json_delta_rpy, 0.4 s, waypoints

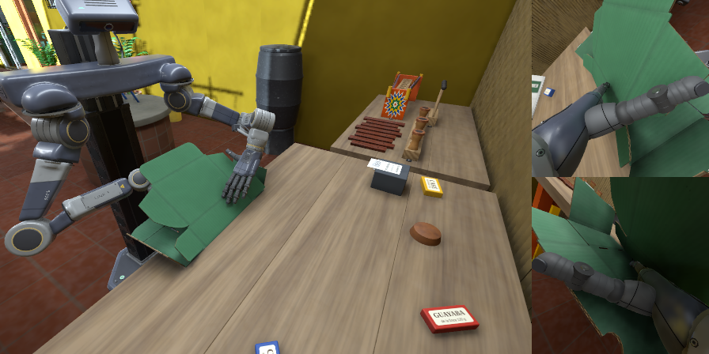R 372 -10 733, 31 17 -94, 81 47 35, 96, tips 122 1 31, 25 144 96, 3 154 101, -19 145 97, -39 124 84. L 464 124 822, 1 15 -99, 2 99 15, 96, tips 122 -1 31, 27 -147 92, 4 -153 102, -18 -145 98, -38 -123 85. Base. Camera 923 -470 1334, -45 71 -53, 84 54 1

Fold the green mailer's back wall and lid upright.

{"right": {"position": {"x": -2.9, "y": -2.1, "z": -12.5}, "rotation": {"roll": -1.6, "pitch": 3.4, "yaw": -0.3}, "thumb": {"thumb_x": 0.0, "thumb_y": -0.1, "thumb_z": 0.0}, "index": {"index_x": 3.7, "index_y": -9.1, "index_z": 9.3}, "middle": {"middle_x": 5.7, "middle_y": -14.1, "middle_z": 13.9}, "ring": {"ring_x": 4.7, "ring_y": -6.4, "ring_z": 6.9}, "little": {"little_x": -0.3, "little_y": 1.4, "little_z": -2.5}}, "left": {"position": {"x": -2.5, "y": 3.4, "z": -5.7}, "rotation": {"roll": 2.2, "pitch": 0.0, "yaw": -2.0}, "thumb": {"thumb_x": 0.0, "thumb_y": 0.1, "thumb_z": 0.1}, "index": {"index_x": 9.2, "index_y": 13.9, "index_z": 13.9}, "middle": {"middle_x": -0.2, "middle_y": -0.6, "middle_z": -0.5}, "ring": {"ring_x": 0.0, "ring_y": -0.8, "ring_z": -0.9}, "little": {"little_x": -0.1, "little_y": 0.0, "little_z": 0.0}}, "base": {"forward": 0.2, "left": 0.0, "turn_left": 0.0}}
